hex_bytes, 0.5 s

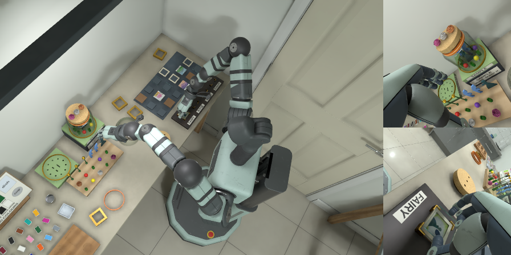R 166 1491 717, 0 100 0, -56 0 -83, 26, tips 13 13 91, 13 66 92, 5 38 54, -8 35 49. L -156 1259 475, 0 100 0, 96 0 -28, 81, tips 13 10 103, 18 -89 104, 3 -89 105, -11 -90 102. Base. Camera 1526, 13 91 39, 99 -14 0

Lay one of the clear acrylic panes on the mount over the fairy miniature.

80680585880A7FF7D2DD4800800800800800800800800800800800800800800800800800800000800800800800800800800800800800800800800800800
